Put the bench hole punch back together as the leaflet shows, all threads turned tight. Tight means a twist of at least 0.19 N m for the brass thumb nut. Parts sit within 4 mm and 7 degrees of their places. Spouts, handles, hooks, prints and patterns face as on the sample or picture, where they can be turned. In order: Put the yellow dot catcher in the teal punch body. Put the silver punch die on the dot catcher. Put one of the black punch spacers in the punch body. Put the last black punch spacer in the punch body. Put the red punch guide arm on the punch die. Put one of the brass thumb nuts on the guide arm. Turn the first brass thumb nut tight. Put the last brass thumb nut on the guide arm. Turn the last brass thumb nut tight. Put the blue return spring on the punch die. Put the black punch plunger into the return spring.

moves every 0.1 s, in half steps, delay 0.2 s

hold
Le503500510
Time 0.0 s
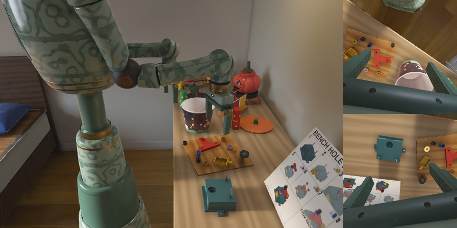C529 R534623442500600499465501594110e462572440 L495630520500600500465500594110e423573536

Le507498525
Le508496533
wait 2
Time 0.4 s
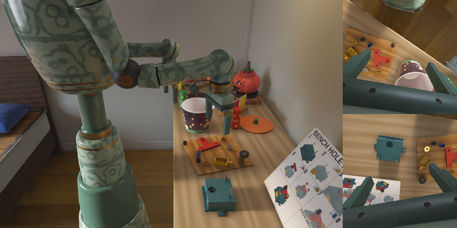C529 R534623442500600499465501594110e462572440 L495630520500600500465500594110e424572539

hold
hold
Re500502486
R500498500e502506470
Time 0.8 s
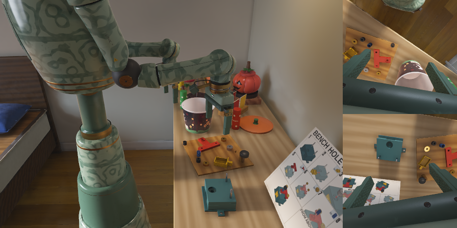C529 R534623442500600499465501594110e462572440 L495630520500600500465500594110e425572541

Re504506464
hold
hold
hold
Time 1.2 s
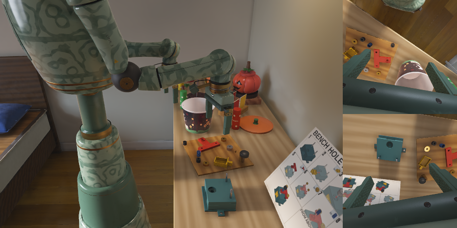C529 R534622442500600499465501594110e463573435 L495630520500600500465500594110e425572541

hold
B500501506
B501504519
B501507535
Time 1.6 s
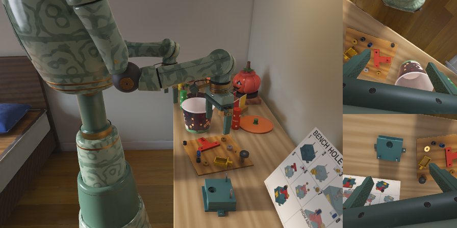C529 R534622442500600499465501594110e463573434 L495630520500600500465500594110e425572541

B502509549
B502511560
B502513567
B502514570
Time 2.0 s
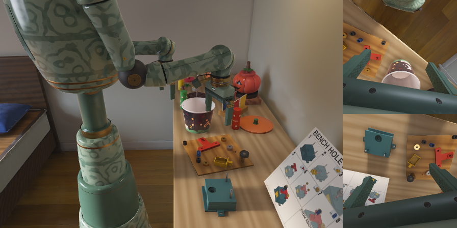C529 R537622459500600499454501589110e466573441 L489630532500600500454500589110e419572544

B502514570
L498498500 B502513566
B502511559
B502508546
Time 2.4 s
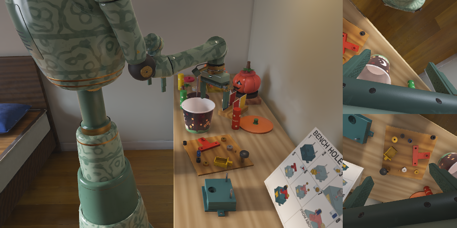C529 R537622491500600499437501578110e472573458 L475630552500600500437500578110e404572549

B501506532
R500500496 B501503516
hold
hold
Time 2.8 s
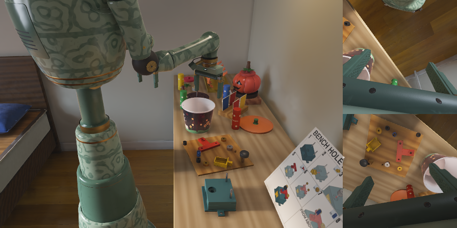C529 R534622509500600499428501569110e474573470 L465630562500600500428500569110e394572550

hold
hold
hold
hold
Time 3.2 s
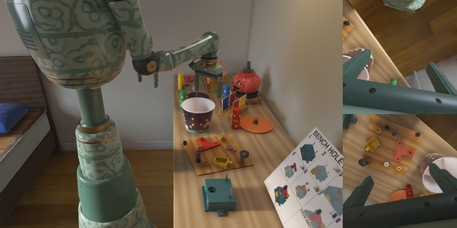C529 R535623509500600499428501569110e474573471 L465630562500600500428500569110e393572550

R504500498498496498500
R515498496495488491500
R527496493490476485500
R537494492484466478500
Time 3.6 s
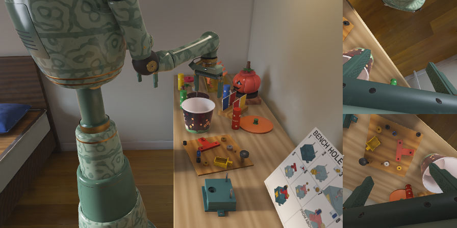C529 R535623509502600498426502567110e474573471 L465630562500600500428500569110e393572550

R551488494477454471500
R563480495470444464500e510498497
R574470501463432457500e510498497
R581456510455420454500e515498492
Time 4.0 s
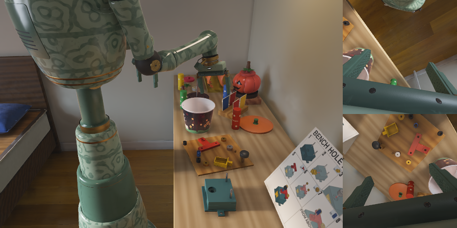C529 R545621507521597487412525541110e476573469 L465630562500600500428500569110e393572550

R586442524443410451500e520498488
R584428542432404446500e522498488
R575416563422398440500e522496484
R560412574411398437500e521496476
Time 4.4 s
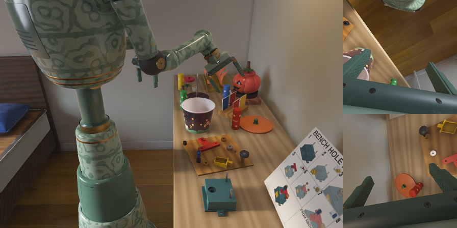C529 R562611511562576481422556472110e480572468 L465630562500600500428500569110e393572550

R545420564403406434500e518500464
R533436542397414433500e514502447
R517456526393422435500e510502435
R497476528387422432500e510498429
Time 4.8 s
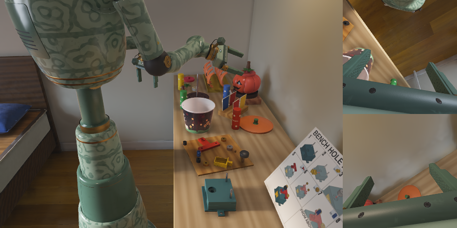C529 R573595523593537498483538409110e484572463 L465630562500600500428500569110e393572550

R475494543383420430500e516494429
R459504560382418428500e528486435
R444514568382416424500e541478444
R431516576385412414500
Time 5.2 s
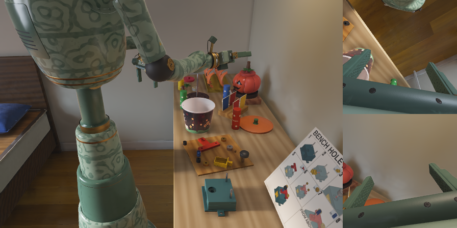C529 R574589531592505538536453419110e487571450 L465630562500600500428500569110e393572550

R417506585391406401500e576454471
R414498580398402389500e590442484
R417504555405398382500e596430491
R428522514413398381500e592422489
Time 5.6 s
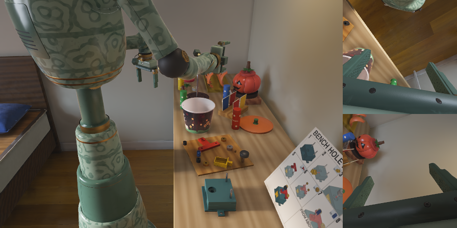C529 R557592550549513586497401517110e498565441 L465630562500600500428500569110e393572550

R447536470423400386500e579420483
R470548430426402395500e567420480
R494550401431404405500e555420476
R512546379435406418500e545424475
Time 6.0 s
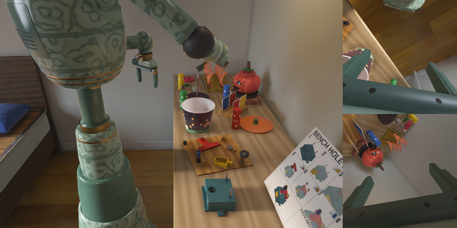C529 R544599549507549587411464527110e516550438 L465630562500600500428500569110e393572550

R526538362438408430500e536428472
R533530355440414443500e527434473
R535518355445422455500e519440472
R537508359449432468500e513446473
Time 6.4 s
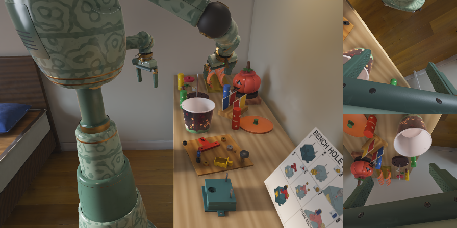C529 R548608523496584555408519464110e526534432 L465630562500600500428500569110e393572550

R534500369454440476500e507454473
R528496380460446483500e505462476
R522492400467456490500e502468480
R518490418473466493500e500472482
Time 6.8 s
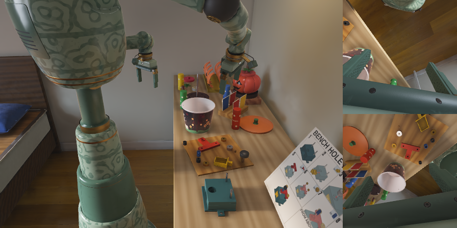C529 R555610494498598521442516420110e529522426 L465630562500600500428500569110e393572550

R511490437478474495500
R507494459484482498500
R505496478
R501498492498498500500
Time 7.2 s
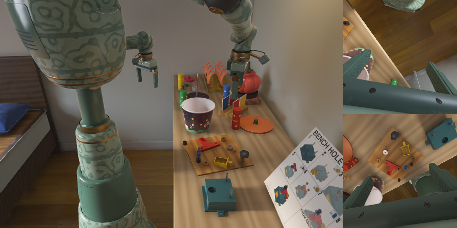C529 R558608477500600502463502407110e529517422 L465630562500600500428500569110e393572550

hold
hold
hold
R498502502 L500504500
R498510502e498516500 L500510500e500510500
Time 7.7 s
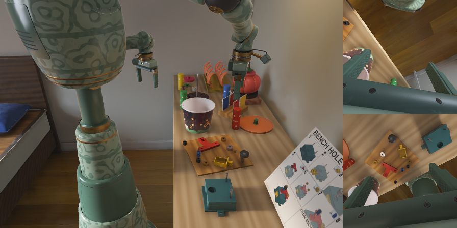C529 R559608475500600500465500406110e528516421 L465630562500600500428500569110e393572550

R500522500e498528498 L500520500e500522500
R500530500e498538498 L498530500e498534500
R500536500e498544498 L498538500e500540500
R498546500e498550500 L500546500e500542500
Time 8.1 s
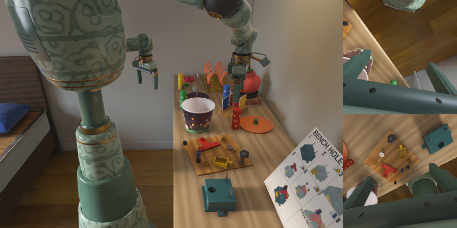C529 R559611475500600500465500406110e528519421 L465633562500600500428500569110e393574550

R500554500e498554502 L500552500e502542502
R500548500e498550502 L500546500e500542502
R500542500e498546500 L498544500e500542500
R498538500e498542498 L498540500e500542500
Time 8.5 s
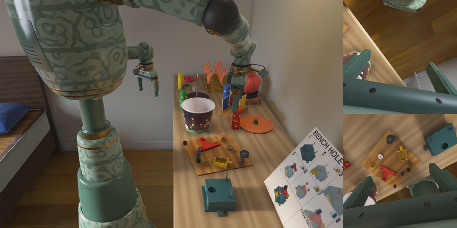C529 R559622476500600500465500406110e528530421 L465644562500600500428500569110e393583551

R498538500e500544500 L498540500e500542500
R500542500e500544500 L500542500e500542500
R500540500e500544500 L500540500e500542500
R498542500e500544500 L500542500e500542500
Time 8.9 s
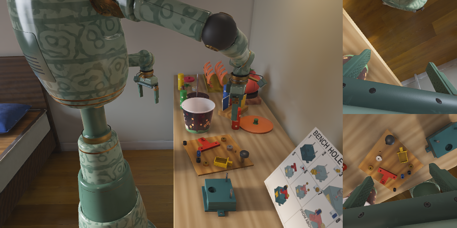C529 R559630476500600500465500406110e527539421 L465652562500600500428500569110e393592551

R498540498e500542498 L500540500e500542500
R500538500e500544498 L498538500e500544500
R500540500e500546500 L500540500e500544500
R500544500e500546500 L500544500e500542502
